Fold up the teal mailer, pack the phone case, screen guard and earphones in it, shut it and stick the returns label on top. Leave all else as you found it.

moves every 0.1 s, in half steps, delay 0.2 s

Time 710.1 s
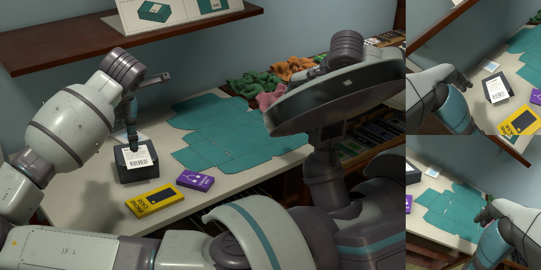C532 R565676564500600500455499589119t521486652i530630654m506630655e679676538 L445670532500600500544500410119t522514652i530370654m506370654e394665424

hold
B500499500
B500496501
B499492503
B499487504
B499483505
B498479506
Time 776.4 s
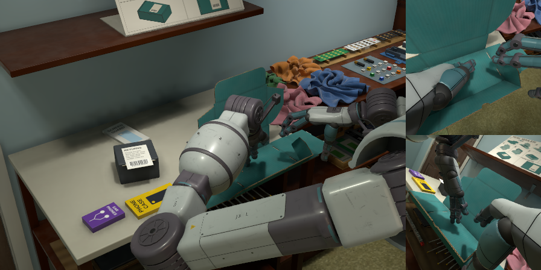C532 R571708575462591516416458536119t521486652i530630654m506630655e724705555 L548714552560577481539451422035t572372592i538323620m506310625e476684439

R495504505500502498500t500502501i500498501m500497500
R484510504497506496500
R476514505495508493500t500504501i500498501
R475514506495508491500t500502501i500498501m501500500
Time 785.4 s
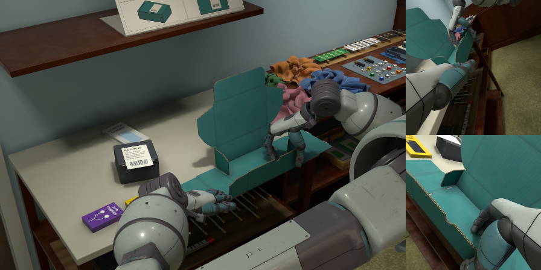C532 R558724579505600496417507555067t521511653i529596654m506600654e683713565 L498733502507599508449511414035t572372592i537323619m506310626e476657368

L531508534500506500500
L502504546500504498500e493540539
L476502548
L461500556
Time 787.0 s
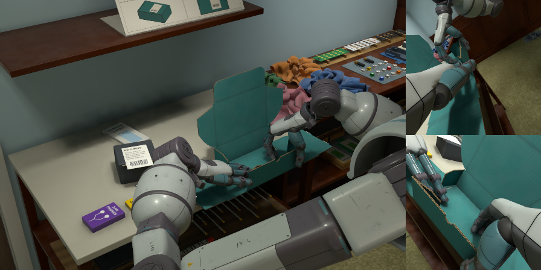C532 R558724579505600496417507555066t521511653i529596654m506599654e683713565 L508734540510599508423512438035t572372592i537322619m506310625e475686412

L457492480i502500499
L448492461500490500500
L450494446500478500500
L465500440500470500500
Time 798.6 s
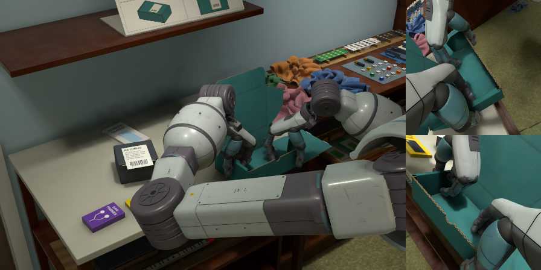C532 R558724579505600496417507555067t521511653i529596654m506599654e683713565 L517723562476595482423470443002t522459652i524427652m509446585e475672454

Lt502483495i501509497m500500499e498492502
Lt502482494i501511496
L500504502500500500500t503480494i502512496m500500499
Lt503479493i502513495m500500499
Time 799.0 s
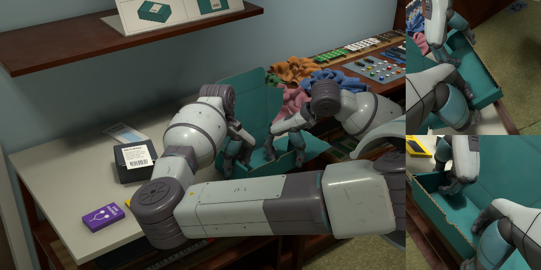C532 R558724579505600496417507555067t521511653i529596654m506599654e683713565 L517723562475595481424469443000t522457652i525431652m509445584e474671454

Lt503478492i502514495m500500498
L500504502t503477492i503515494
L498502502505500491500t503476491m500500498
L494498501515500480500t503478492i502513495m500500497
L490494497520500473500t503482494i501508497m500500497
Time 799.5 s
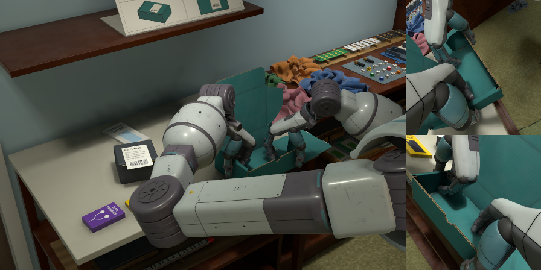C532 R558724579505600496417507555067t521511653i529596654m506599654e683713565 L517723562475595482423470443000t522457652i525432652m509445583e474671454

L488492498522500469500t502484495i500504498m500500497
L486494498524498466500t502485496i500501500m500501498
Rt500501500i501500500m500498500 L484494498524498468500t502485496i499498501m500501498
Rt500491500i500517500m500515500 L481504497519498475500t502485496i499498501m500502498
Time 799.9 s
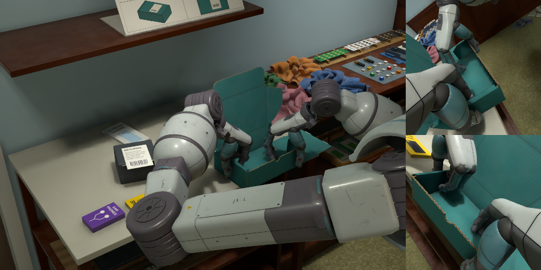C532 R558724579505600496417506555067t521511653i530597654m506600654e683713565 L517722562493600495419491442003t523461653i525434651m509440584e473675445

Rt500502500i499505500m500504500 L486520498m500502498
Rt500499500i499508500m500507500 L490526499505496491500t502484496i499500500m500502499
Rt500499500i499507500m500506501 L492528501
Rt500493500i498512500m500510501 Lt499486496i500502499
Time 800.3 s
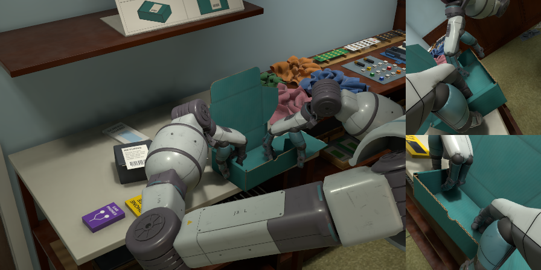C532 R558724579505600496417506555078t521508653i531606655m506607654e683713565 L517722562504600504419505442009t523464654i525430653m508438585e474679438

R497504505500500500500t500492500i498515500m500513501 L496504503500500500500
R495506505i498515499m500512500 L497504505
Ri500504500m500509500
Ri501496500 Lm500502499
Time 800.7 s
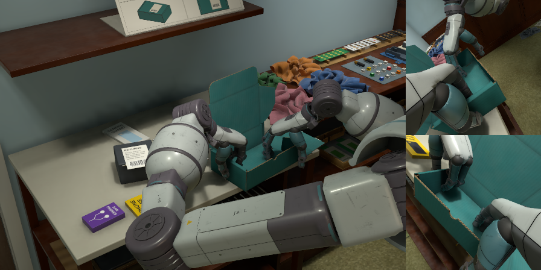C532 R558724579504600497416505555095t521502653i529620654m506616654e683713565 L516722562502600503419503442009t524463654i525430653m508439584e473679439

Ri501494500
R500510500497500496500m501502500 L498496500501500494500t499492498i500501500m500501500
R502518498495500493500 L495476497505498489500t500498500i500501500m500500501
R503524495495500491500m500500501 L493454495506498487500t501500500i500499500
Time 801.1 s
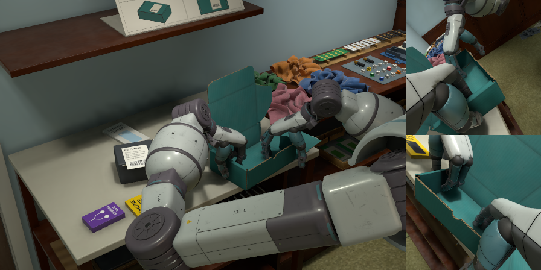C532 R558724579505600497417506555096t521501653i530615654m506620654e683713565 L516722562503600503419504442009t523464654i525429653m508439585e474679439

R503524495495500491500m500499502 L494444497505498489500t500501500
R504524497m500498502 L494448499t500499500i500501500
Ri501498501m501496502 L492450497502500498500t500500499i500502499
Rm501495503 L481456491502500498500t500502499i500500499e488476486
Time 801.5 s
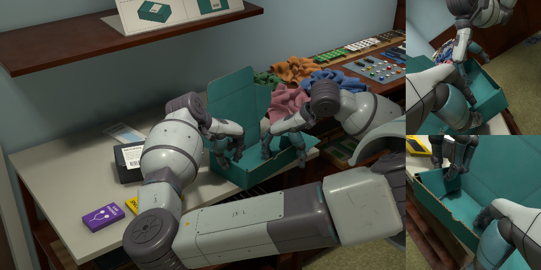C532 R558724579506600497417507555097t521501653i529616654m506621653e682713565 L515711561510599506420511441012t524465654i524427653m508439585e472677436

Rm501494503 L460470473t499506500i499493500m500501501
Rm500493503 L437482456502500498500t499502500i499496501
Rm500492502 L422488446501500496500t499503500i499493501m500501501
Rm500492502 L412490446i499494501m500504504
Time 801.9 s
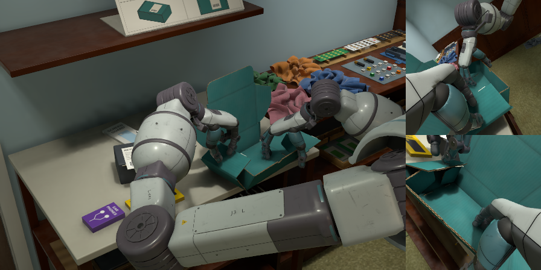C532 R558724579505600497417506555096t521501653i530615655m506620654e682713565 L508703555511599508420513441016t523468654i524424653m508439586e470673430

Rm500491502 L407494454t499504500i499490501m500503503e489476453
Rm501490502 L401498469t499500500i499495501
Rm501489502 L397502488496498503500t499503500i499493501m500503503
Ri499501500 L396508504495498507500t499501500i499497500m500503503
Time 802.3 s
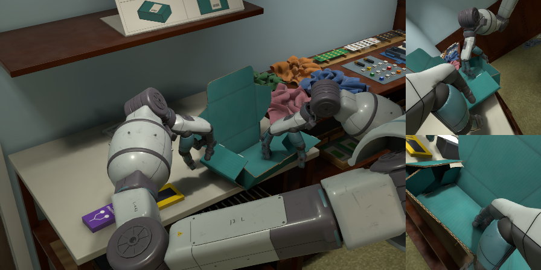C532 R558724579505600497417506555095t521501653i530614655m506619654e682713565 L488701545512599508421515441021t522470653i523416654m508442589e468669419

Rm501488502 L397510514493498509500t499505500i499494500m500503503
Rm501487502 L398512518493496509500t500501500i500499500m500501501
L396512518493496507500t500504500i500496500e497480549
Rm500486502 L411510516495498507500t500506500i499494500
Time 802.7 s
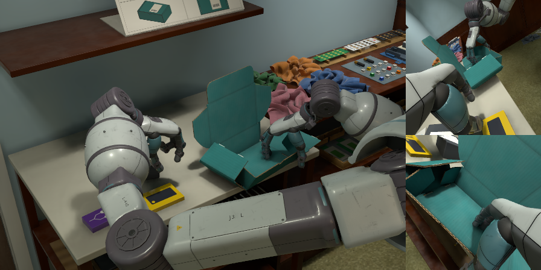C532 R557724579505600498417506555096t521501653i529615655m506619654e682713565 L465703547508600505421509439024t521473653i522411655m508446593e467667426

L451504511497498506500t500509500i499490500
Rm500485502 Lt500508500
Rm501485501
hold
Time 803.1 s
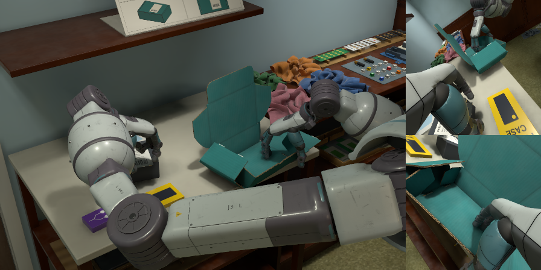C532 R557724579505600498417506555095t521501653i529615655m505618655e682713565 L453704548505600503422506438036t521481653i521403655m508446593e467665432

Rm501485501
L501502504
Rm501485501 L530488496
R504526497 L565472485
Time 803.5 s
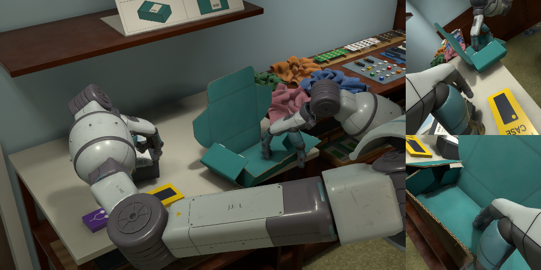C532 R557724579505600498417506555095t521501653i529615655m506616655e682713565 L454704548505600503422505438039t521483653i521401655m508446593e467665431

R504526497t501501500 L582468483503500495500t500503500i500497500
R504526497 L579476487509500489500t500501500i500500499
R502526500 L562488495510498486500t500503500i500497500
R500526500m500487501 L547498502512498484500t500501500i500499500e504512469
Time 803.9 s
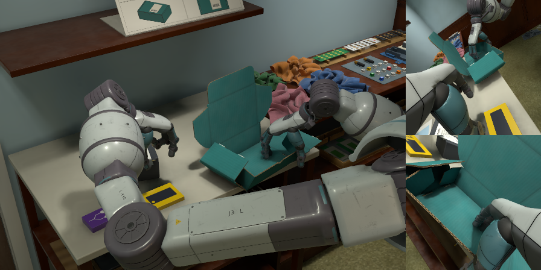C532 R557724580505600497417506555094t522501653i529615655m506615654e682713565 L469698545507600506422509438041t521484653i521400655m508446593e467666423

R500526500i501500500 L537504505512498484500t500504500i500495500
L533506506512498484500t500501500i500499500
R502526500t500501500m500491501 L531508506512498484500t500504500i500497500
R500526500i501502499m500492501 L529506506514498484500t500501500i500499500
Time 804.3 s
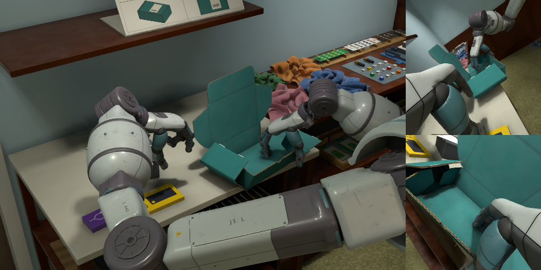C532 R556724580506600497417506555091t522501653i529614655m506611655e681713565 L479697546517597514425522438045t521487653i521397654m508446593e468669417

R498526500m500493501 L529506506514498484500t500504500i500496500
R498526500t499501500m500495501 L531508506512498484500t500501500i500499500
Ri501504499m500497501 L531508506512498486500t500504500i500496500
R500526500i501504500m500499501 L529508506512498486500t500501500i500499500
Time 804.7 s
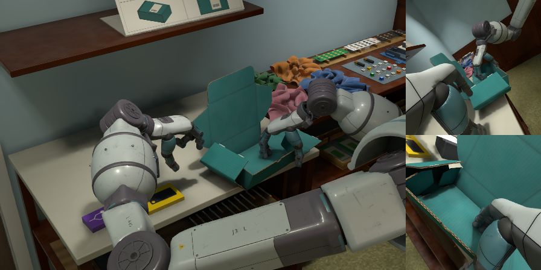C532 R555724581506600497417507555089t522501653i530613654m506608654e680713565 L486698547528593524429536439049t521489653i521394655m508446593e470674413

R498526502i501505500m500500501 L529508506512498486500t500504500i500496500
R496524503m500502501 L531508508512498484500t500501500i500499500
Rm500504502 L529510508512498484500t500505500i500496500e512524484
R496526503i500506500m500506502 L529510508512498486500t500502500i500499500e512522484
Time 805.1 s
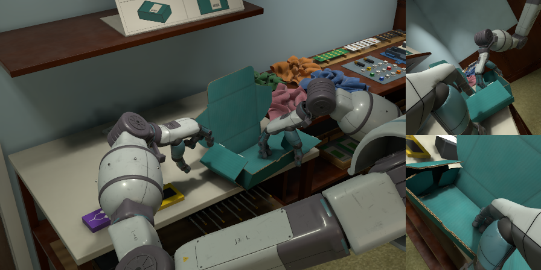C532 R555724581506600496417507555088t521501653i530613654m506607654e679713566 L494698548536587533435549442053t521492653i521391655m508446593e472679410

Rt500500501m500508502 L529510506512498486500t500505500i500496500
Ri500508500m500510501 L529510506512498486500t500507500i500494500
Rm500512501 L517508506509498489500t500510500i500490500
Ri500508499m500513501 L505506505t500509500i500491500
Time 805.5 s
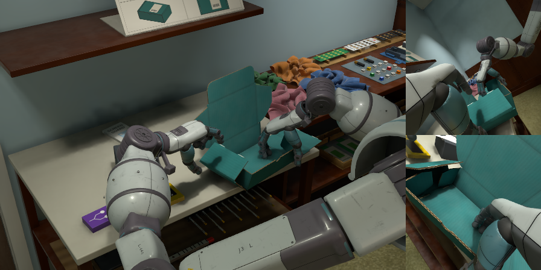C532 R555723581506600496417507555089t521500654i530612655m506607655e679712566 L501699549544580541441560446060t521497654i521387655m508446593e475685406

Ri500508499m500512501
Ri500508498m500513500
Rt500501499
Rm500515500
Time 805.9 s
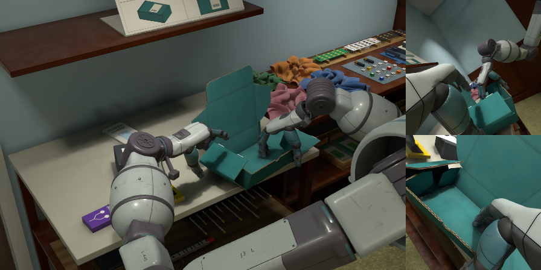C532 R555724581506600496417507555092t521501654i530617655m506610654e679712566 L502700549546578543443562447073t521506653i521378655m508446593e476686406

Ri500502500m499515501
L497506505
Rt500499500i500500501m499515501
Ri500499500m500516501
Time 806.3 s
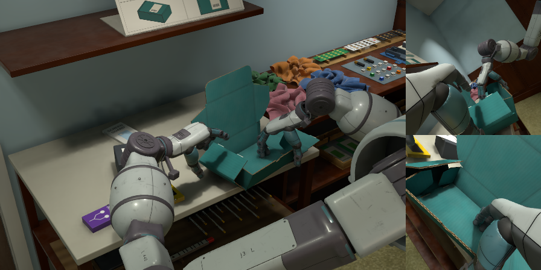C532 R555724581506600497417507555094t521502653i530619654m506612653e679712566 L502700549546578543443562447074t521506654i521378655m508446593e476686406

Ri500498500
Ri500497500
R496524503i500496501m499515502
R493520507
R487518512t500501501i500495501
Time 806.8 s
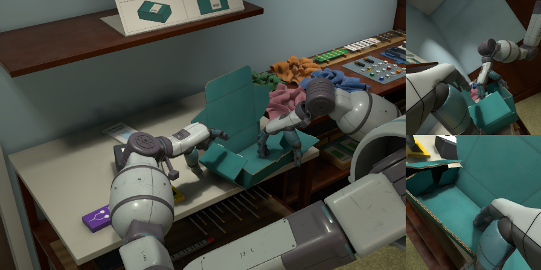C532 R555724581506600497417507555095t521500653i530619654m506614654e679712566 L502700549546578543443562447074t521506654i521378655m508446593e476686406

R482518517i500497500m499515501
R482522517t500501500i500499500
R484524516t500503500m500505501
R487526512t501509500i500497500m500496500
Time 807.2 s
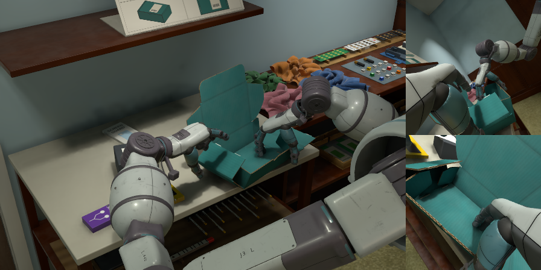C532 R552723583507600496417508555094t521501654i530614655m506617654e675712567 L502700549546578542443562447074t521506654i521378655m508446593e476686406

Rt501516501i500491501m500491500
hold
Rt500509500i500493500m500493500
R504526499t500501499i500495500
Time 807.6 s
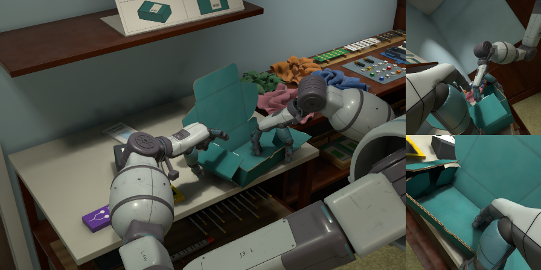C532 R550723585506600496417507555081t522511654i530611655m506614654e674712567 L502700549546578542443562447074t521506654i521378655m508446593e476686406

Rt499497499m500497500
Rt499498499i500494500m500496500 L508498513493494505500t500499500i500501500
Rt499498500 L520494528481484511500t500491502i500510502m500500498
Ri500495500 L527490537476478515500t500499500i500502500m500500501
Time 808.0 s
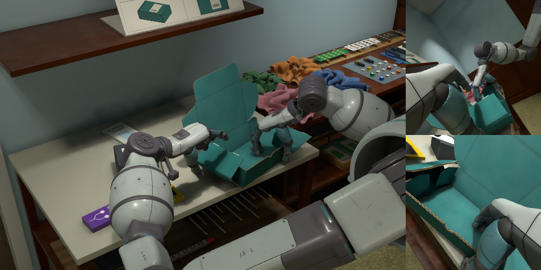C532 R549724585505600496417507555076t522513653i529610654m506608654e674712567 L502700550544579542443561445073t521506654i521378655m508446593e475685406

L528488539474476518500t500498499i500503499m500500501
L526488541474474518500m500500501
L528490541474474516500t500498499i500503499e478448543
Rm500498501 L530490540476476515500t500496500i500505500e481454553
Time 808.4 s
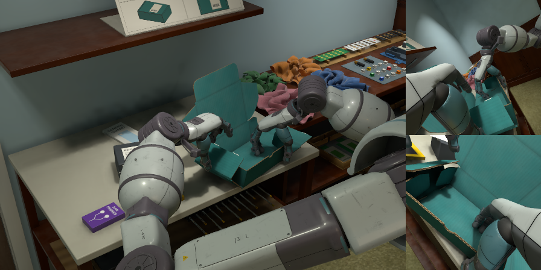C532 R549724585505600496417507555076t521512653i529611654m506607654e674712567 L508698557528591531448541425067t521502653i521384654m508446593e470675412

Rt500499500 L528490541476476515500t500494500i500505500
L528492541474476516500t500494500i500505500
L528490541474476518500t500495500i500504500
L526494541476476515500t500495500i500505500
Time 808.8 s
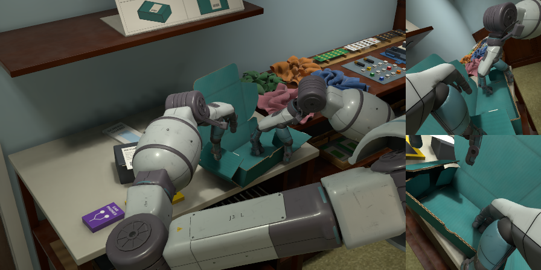C532 R549724585506600496417507555076t521512653i529611654m506607654e674712567 L513697564515597519457523413060t521498653i521389654m508446593e468669421

L523500537480478513500t500495500i500504500
L520510531485480510500t500495500i500505500
L518520526491484507500t500495500i500504500
L515528520496486503500t500495500i500505500
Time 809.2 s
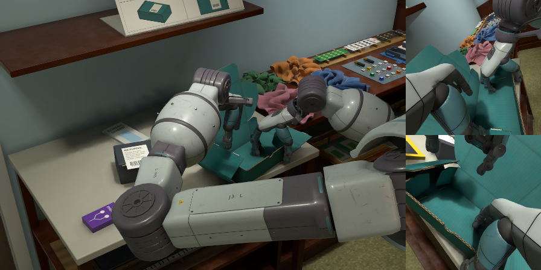C532 R549724585506600496417507555077t521511653i530610654m506606654e674712567 L518696571502600503472504404051t521492653i521394654m508446593e468664438

L513532518500486502500t500495500i500504500
L510538515500488502500t500495500i500505500
L508544515500490500500t500496500i500504500e507516509
L504556512500490500500t500496500i500505500
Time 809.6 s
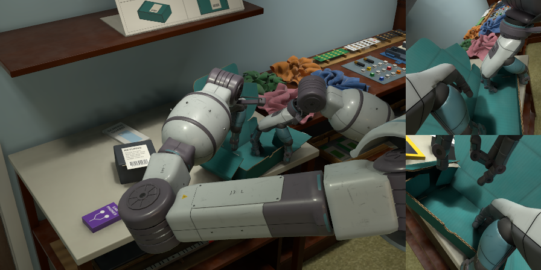C532 R549724585506600496417507555077t521511653i530611654m506606654e674712567 L521703575500600501483501401042t521485653i521400654m508446593e471667446

L501570506t500496500i500505500
L499580504500496500500t500496500
L496582503500496500500t500496500i500504500
L498568502t500496500
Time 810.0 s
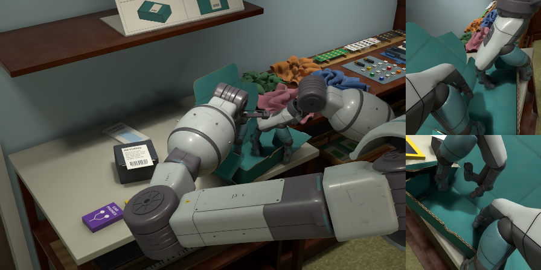C532 R549724585506600496417507555077t521511653i530611654m506606654e674712567 L522717577500600500489500401035t522481653i521405654m508446593e473673446

L500548502t500498500e505514493
L500524502t501488499i502512499m500500498
L498520502t502477496i503522496m500501496
R504524499 Lt502472494i504527494
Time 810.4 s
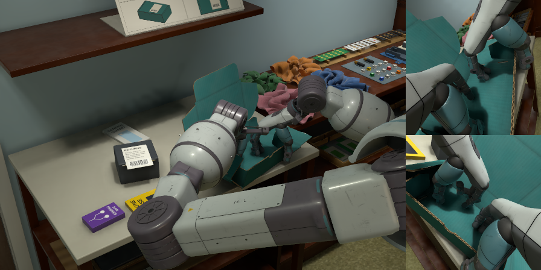C532 R549724585506600496417507555077t521511653i530611654m506607654e674712567 L522725577500600500490500401031t521478653i522408654m508446592e474677445

Lt501498500i499492501m500500499
Lt500510502i497481504m500500503
Lt499518504
Lt499518503i498485502m500500503
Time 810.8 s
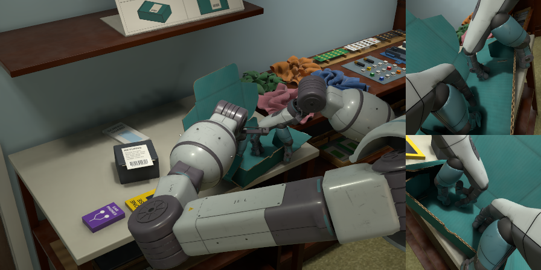C532 R549724585506600496417507555077t521511653i529611654m506607654e674712567 L522725577500600500489500401011t522465651i524420653m508446590e474677445

L498518498500498500500t499516502i498487501m500499501
Lt499516501i498489500
Lt500515501i499493500
R509524493495504493500 L501520496500504500500t500514501
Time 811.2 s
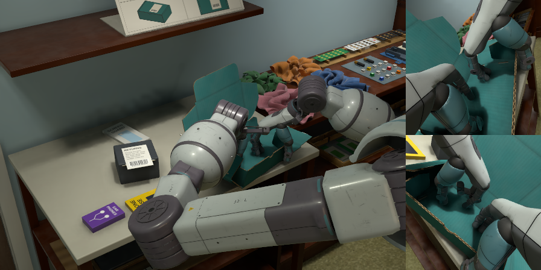C532 R550724585506600496417507555077t521511653i530611654m506607654e674712567 L522725577500600501490501400028t521474653i521405655m508446593e474677445

R518524481495510493500 L509520491500510500500t500513501i500499501
R524522472493512491500 L514520486502514500500i500501501
R524522472493514491500t500491500i501504501m500508501 L518520483502514500500t501506500i500503500
R524522470495514493500 L518520483500514500500t501502500i500505500
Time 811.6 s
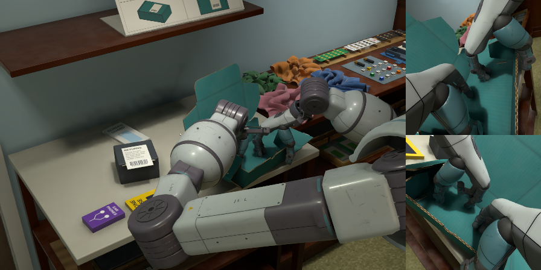C532 R552724582505600496420507560077t521511653i529610654m506607654e676713565 L524725576500600501484501401040t520484654i521401655m508446593e474676445

R524522470495514493500 L518520483500514500500t502499500i501506500
R522522471495514491500t500499500i500496500m500500501 L516520486500514498500t502497501i501506500
R520522473493512491500t500498500i500497500m500499501 L514520486500514498500t503496501i501507500
R514522482493508493500 L509520491t503495500
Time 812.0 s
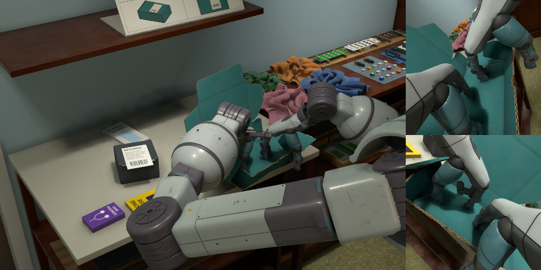C532 R557724576505600496427507568093t521503653i530616655m506617654e678716562 L527725573499600501474501403039t520484653i521404655m508446593e473676443

Lt504495500i501504499
Rm500496502 L502520498t504495500
Rm500495502 Lt504494500
R499504504500500500500m500494502 L499504504500500500500t505494500
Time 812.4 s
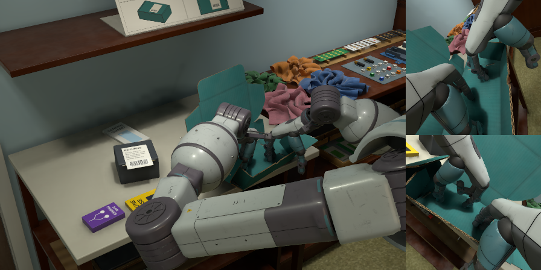C532 R558724574505600496429507570095t521501653i530615654m506618653e678717561 L528725571499600501471500404033t519481653i522409654m509446593e473676443

Ri499498501m500493502 Lt506494500i499501500
Lt504495500
Ri500501500m499497501 Li499499501
Li499498501
